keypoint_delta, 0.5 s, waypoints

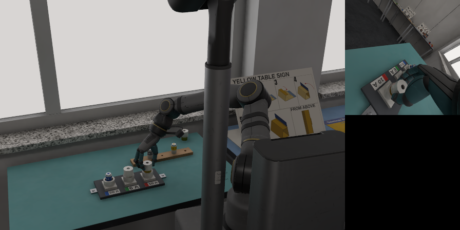R -92 729 1225, 1 100 0, -85 1 -53, 27, tips 13 19 104, 20 59 105, 5 60 105. Base. Camera 792, 0 40 92, 100 1 0

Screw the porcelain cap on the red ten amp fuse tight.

R502501501486501458509500539t500514497i499495499m500493498 B500500500
